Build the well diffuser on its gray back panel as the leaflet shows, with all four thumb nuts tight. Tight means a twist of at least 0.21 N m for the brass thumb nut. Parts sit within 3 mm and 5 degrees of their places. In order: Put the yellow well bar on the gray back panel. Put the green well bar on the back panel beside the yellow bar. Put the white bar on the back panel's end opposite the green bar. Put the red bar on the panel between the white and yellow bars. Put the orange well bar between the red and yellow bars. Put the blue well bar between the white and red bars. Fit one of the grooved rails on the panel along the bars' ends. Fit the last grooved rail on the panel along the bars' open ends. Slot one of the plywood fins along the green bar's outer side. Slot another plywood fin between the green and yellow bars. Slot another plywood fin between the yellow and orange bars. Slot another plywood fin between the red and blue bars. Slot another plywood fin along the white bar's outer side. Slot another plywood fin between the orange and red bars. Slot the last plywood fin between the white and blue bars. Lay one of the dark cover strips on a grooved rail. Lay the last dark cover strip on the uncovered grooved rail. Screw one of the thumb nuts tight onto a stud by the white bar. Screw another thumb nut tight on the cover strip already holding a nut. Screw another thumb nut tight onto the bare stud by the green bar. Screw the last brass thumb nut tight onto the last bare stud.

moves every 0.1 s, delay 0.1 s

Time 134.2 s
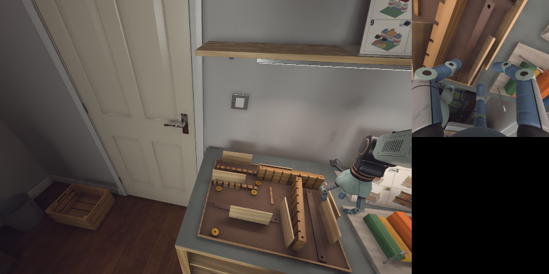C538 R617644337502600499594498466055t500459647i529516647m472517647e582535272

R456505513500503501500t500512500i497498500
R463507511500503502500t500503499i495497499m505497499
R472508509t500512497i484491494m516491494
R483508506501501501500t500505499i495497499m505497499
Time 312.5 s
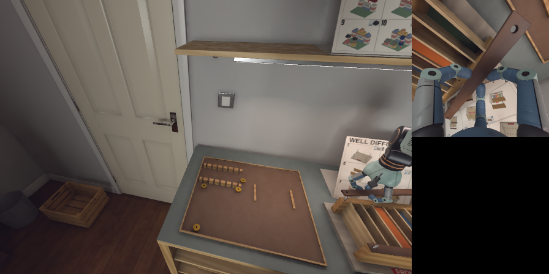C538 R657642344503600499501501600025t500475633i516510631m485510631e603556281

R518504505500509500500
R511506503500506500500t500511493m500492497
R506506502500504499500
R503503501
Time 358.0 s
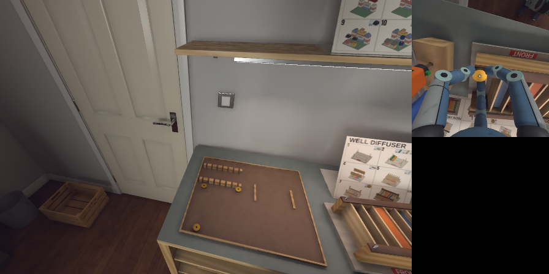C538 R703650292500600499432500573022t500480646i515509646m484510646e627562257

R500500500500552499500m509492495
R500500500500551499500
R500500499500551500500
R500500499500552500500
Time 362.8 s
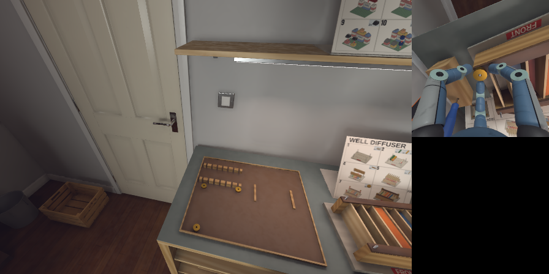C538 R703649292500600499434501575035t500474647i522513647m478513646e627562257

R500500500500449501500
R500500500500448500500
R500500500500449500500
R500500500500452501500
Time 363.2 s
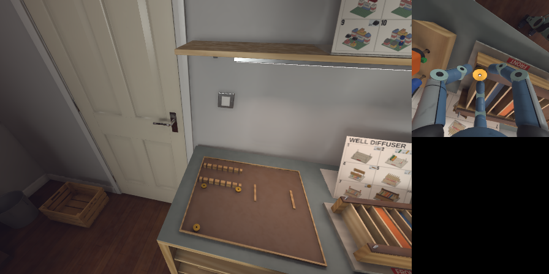C538 R703649292500600499400500506035t500474647i522513647m478513646e627562257

R500500500500470501500
hold
hold
hold
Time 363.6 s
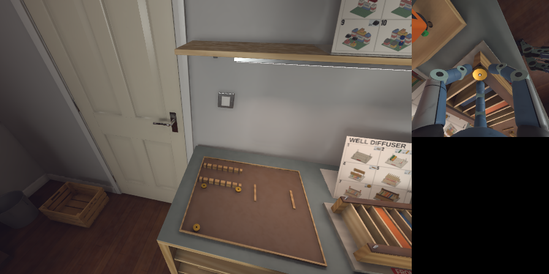C538 R703649292499600499402499480035t500474647i522513647m478513646e628563257

R500501500t500512500i489494500m510495500
R500502500
R500502500t500505500i497499499m503499500
R500502500500503500500t500503497i495497496m504497497
R499502500500521500500t500509494i487492491m512493492
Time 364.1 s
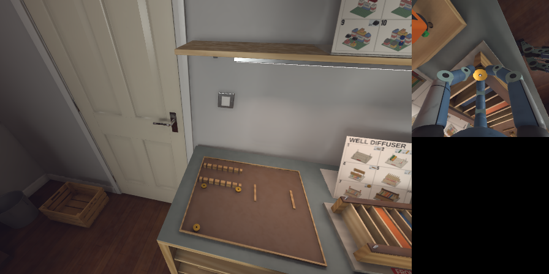C538 R703649292499600499402499480024t500480648i517510647m483510647e628563257

R499501500500541499500t500515491i481489488m518489488
R500500500500550499500m516490490
R500499500500552499500t500514493i482492490
R500499500500552500500m515489491
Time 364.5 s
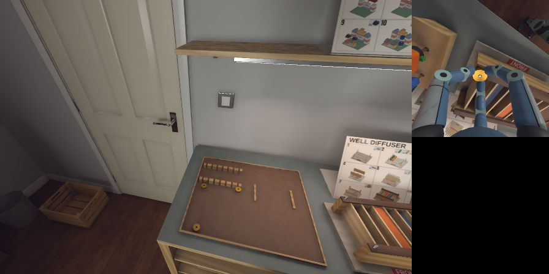C538 R703650292500600499409500541021t500481645i516508645m485510645e627562257

R500499500500551500500t500513494
R500499499500551499500
R500499500499552499500
R500499500500551500500
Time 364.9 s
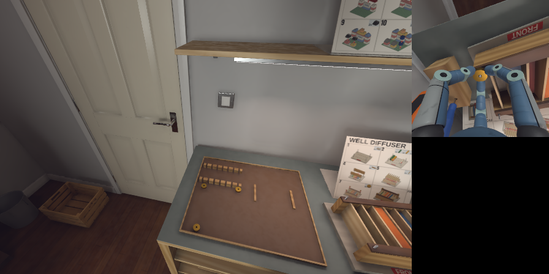C538 R703650292500600499464501593021t500481645i516508645m485510645e627562258

R500499499500552500500
R499499499500552499500
R499499500500548499500i482493490m515487490
R499499499500530500500
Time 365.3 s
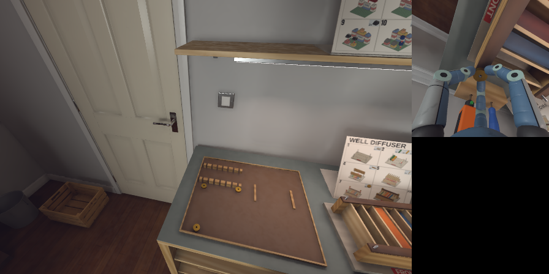C538 R703650292500600498548502588021t500481645i517507645m485511645e627563258

hold
Ri481495491m514486490
hold
hold
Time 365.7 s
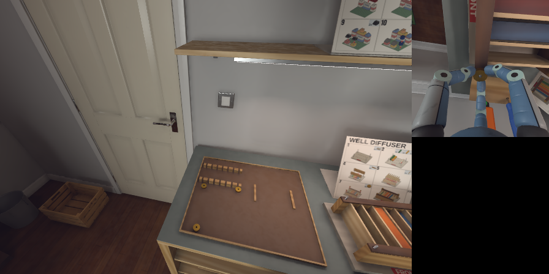C538 R703650292500600498556502583021t500481645i516508645m485511645e627563258

R500499499500514500500
R500499499500528500500
R500499499500532500500t500512494i481495490m514485489
R500499499499530500500
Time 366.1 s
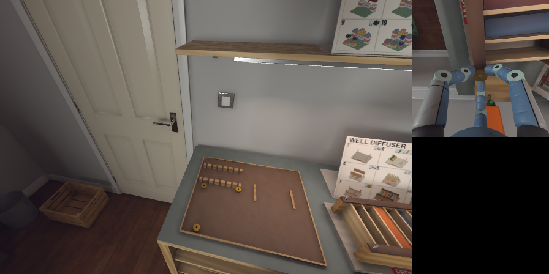C538 R703650292499600498580502560021t500482645i517508645m485511645e628563258

R499499499499519500500
R499499499500507500500i480496490
hold
Ri479498490m513483489
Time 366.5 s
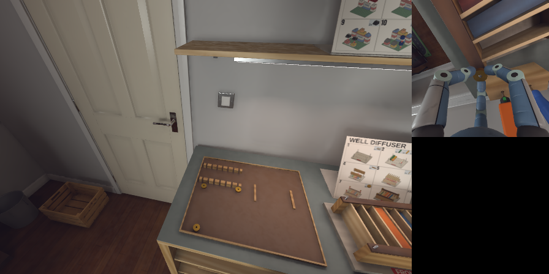C538 R703650292499600498589502546021t500482645i517507645m485511645e628564258

hold
hold
R500499499500514499500
R500499499500528499500
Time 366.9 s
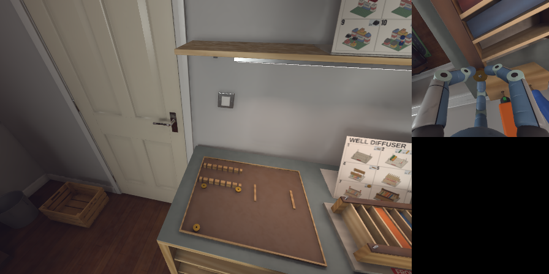C538 R703650292499600498593502538021t500482645i517507645m485511645e628563258

R499499499500532500500i479499490m513482489
R499499499500531500500
R499499499500519500500i478500490m512479489
R499499499500507500500i481496491
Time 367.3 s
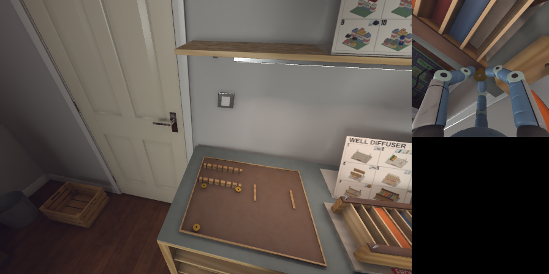C538 R703650292499600498600501499020t500481645i514512645m487512645e628564258

Ri483493491m510479490
hold
hold
R498499500500512500500
R498499500500522500500i484492492
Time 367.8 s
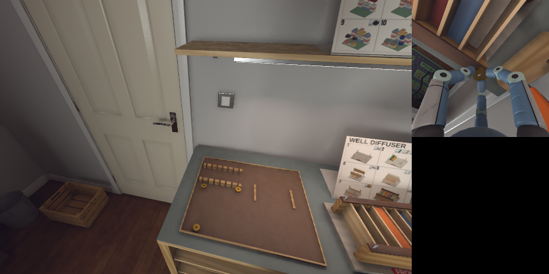C538 R703650292499600498600501495020t500481645i514512645m487511644e628564258

R498499500500517500500
hold
Ri483493491m508479490
hold
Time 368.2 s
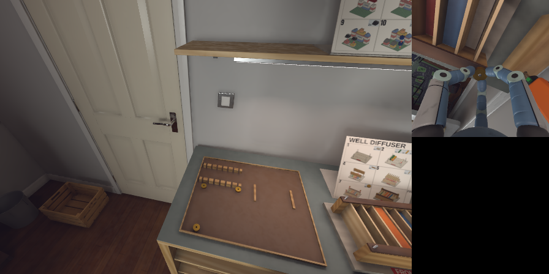C538 R703650291499600498597501476021t500480645i515510645m487511644e628564258

hold
R498500501499513500500
R498500501499523500500t501514493m508478490
R498499501500517500500
hold
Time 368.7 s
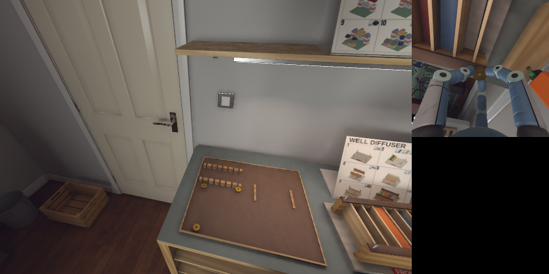C538 R703650291498600498590501456021t500480645i516509645m485507644e628564258

Rm510483490
Rt501512494i480492489m513493492
Ri480489488m510505498
Rt501511495i481486488m508511501
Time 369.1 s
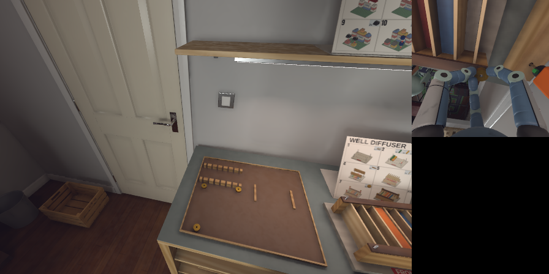C538 R703650292498600498590501455019t500483644i516512646m486492639e628564258

Rt500508496i486489492m505505501
R501499499t500503499i495496498m502502500
R501498499500498500500t500498500i501501500m499500500
R501498499500486500500t500497500i502502500m497501500
R501499499500473500500t500497500i503502500
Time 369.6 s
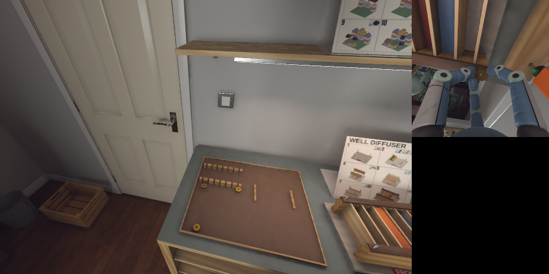C538 R703649292498600498595501469023t500480645i518513646m484493639e628563258

R500500500500467500500t500498500m497501500
R500500500500468501500m497503501
R500500500500480501500t500497501i502500500m496510504
R500500500500493500500t500497501i502499500m495513505
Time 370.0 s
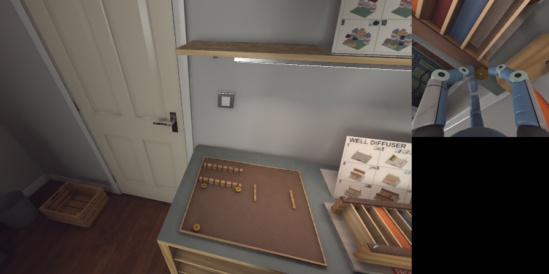C538 R703649292499600497600502506028t500478645i520514646m481499642e628564258

Rt500496501i502499500m496513505
R500500500m498510503
Rt500504501i496497501m504505503
R500502500t500511500i490494500m510499501
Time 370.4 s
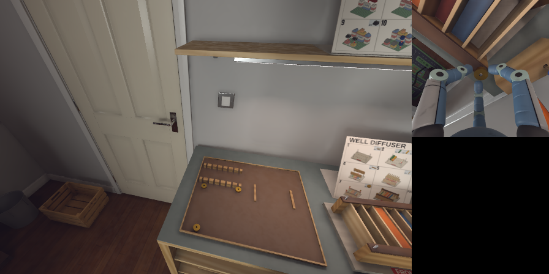C538 R703649292499600497600501506030t500477646i520512647m480510646e628563258

R500503500t500511500
R500503500t500503498i494496497m505498497
R500502500500504500500t500507495i488492492m512494493
R500502500500523500500t500513492i480488487m519489488
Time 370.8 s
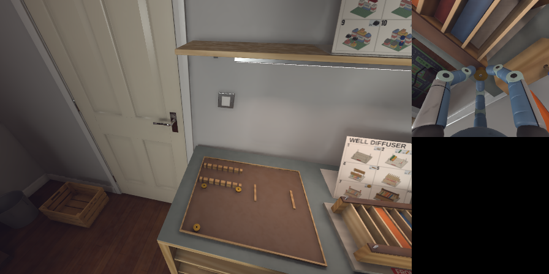C538 R703650292499600498600501504023t500481646i517510647m483510646e628564258

R500501500500542500500m519489489
R500501500500550499500t500508496i485495493m511491493
R500500500500549499500t500509496i483497492m509488493
R500500500500531500500t500511494i480499491m508483492
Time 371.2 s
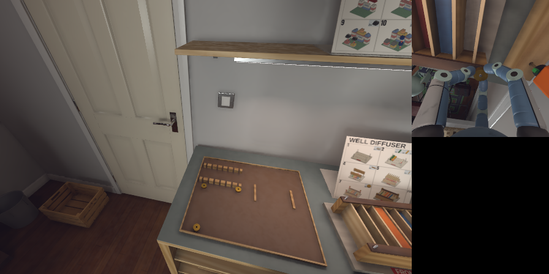C538 R703650292498600498580500440022t500481645i519504645m488515645e628564258

R500500500500511500500t500513493i478500490m509479490
Rt500513493m511479489
Rt500513494i478502491m513480489
hold
Ri477503491m513481489
R499500499500503500500
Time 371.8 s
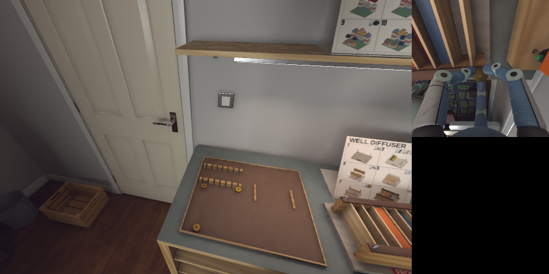C538 R703650292498600498574500433020t500482645i517504645m485511645e628564258

R500500499500514500500i477504491m513480489
R500499499500526500500
R500500499500532500500i476505490m512479488
R499500499499531500500
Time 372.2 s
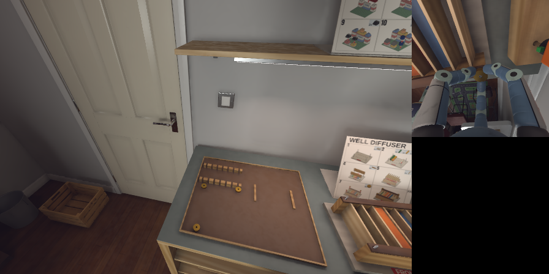C538 R703650292498600499549500413020t500483645i518503645m485513645e628564258

R499500499499520500500t501512494i476507490m511476488
R499500499500508500500
hold
hold
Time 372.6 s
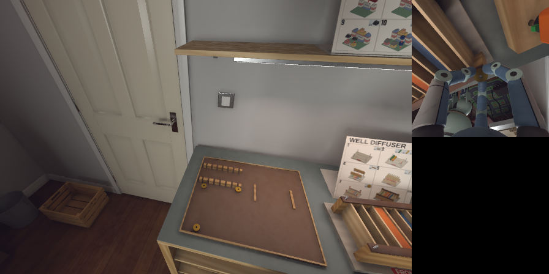C538 R703650292498600499533500406021t500483645i518503645m485513645e628564258

Rt501509496i482503493m512483491
Rt500503499i494501499m504494498
Rt500499500i501501500m499500500
Rt500497500i502503500m496501500
R500500499t500495500i503504500m494501500
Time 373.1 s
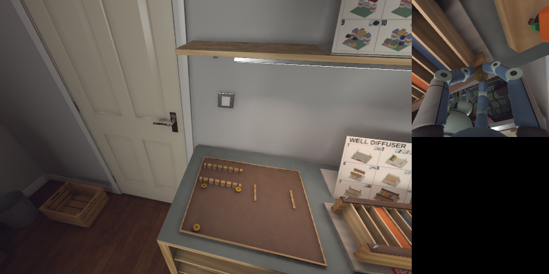C538 R703650292498600499533500405025t500481645i521502645m485515646e628564258

hold
Rt500498500i501503500
Rt500499500i501503500
R500499500t500498501i501505501m498499501
R500496500t500497501i501506501m497499501
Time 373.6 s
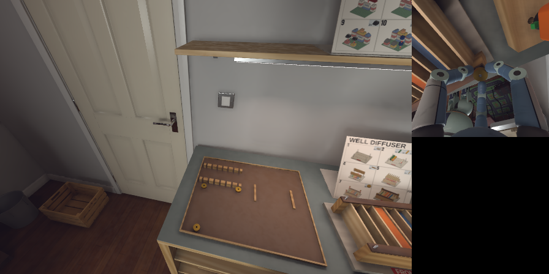C538 R703650292498600499532500405032t500477645i523507645m480515646e628564258

R500492500t500497501i501505501m497499501
R500490500i501504501
R500489500m499499500
R500487500t500499500m499499500
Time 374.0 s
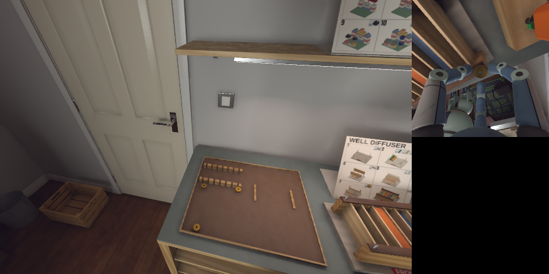C538 R703646292498600499532500405037t500474646i523512646m478514647e628563257

R500486500
R500491500
hold
R500500500
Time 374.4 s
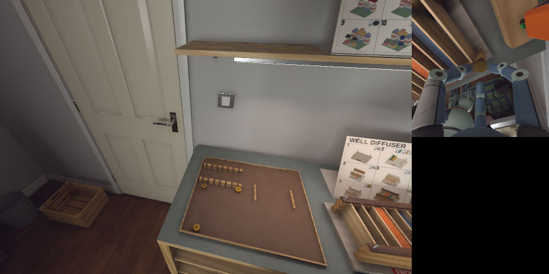C538 R703642292498600499532500405038t500473646i524513647m477513647e627561257

hold
R498500501500499500500i499500500
R492500504500494500500t500504499i494497498m506497498
R484501507500489500500t500502500i498499500m501499500
R475501510500484500500t500505498i493496497m508496497
